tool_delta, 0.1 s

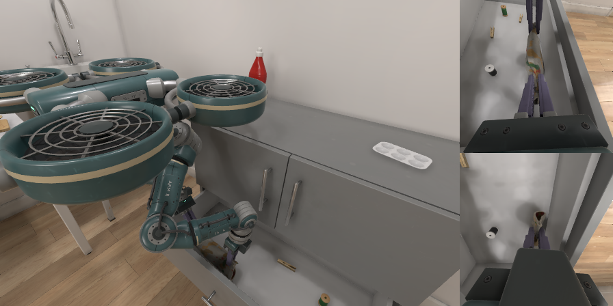R 13 674 390, -15 99 1, -62 -8 -78, 8. L -110 673 491, 51 65 -57, -61 -20 -77, 7. Camera 1114, 1 54 84, 100 -1 0

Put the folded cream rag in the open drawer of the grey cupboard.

R501499513500500500497 L491498508500500500497
